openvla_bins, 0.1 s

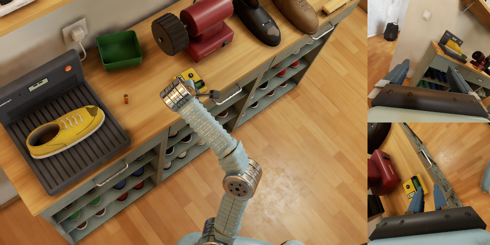R 40 -78 1360, 26 -1 96, 23 97 -5, 26. L -354 637 1047, -47 -79 39, 85 -52 -3, 94. Camera 2169, 9 -41 -91

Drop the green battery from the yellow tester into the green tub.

125 119 134 126 138 112 71 128 128 128 128 128 128 255
